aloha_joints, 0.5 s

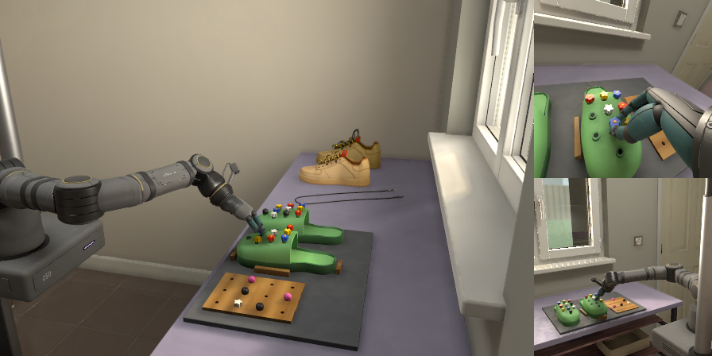R joints 21 88 87 93 -136 80 134, 603 229 105, 40 40 -83, 71 -70 0, 5, tips 13 25 104, 14 50 106, 6 36 56. Torso joints 559. Base. Camera 918 -798 617, -26 91 -33, 96 27 -1
[0.375, 1.528, 1.515, 1.623, -2.380, 1.388, 2.337, 0.07, 0.013, 0.025, 0.104, 0.014, 0.050, 0.106, 0.006, 0.036, 0.056, 0.559, 0.000, 0.000, 0.000]

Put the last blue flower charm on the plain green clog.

[0.374, 1.537, 1.498, 1.629, -2.393, 1.382, 2.354, 0.00, 0.013, 0.030, 0.103, 0.014, 0.046, 0.105, 0.005, 0.037, 0.056, 0.559, 0.000, 0.000, 0.000]
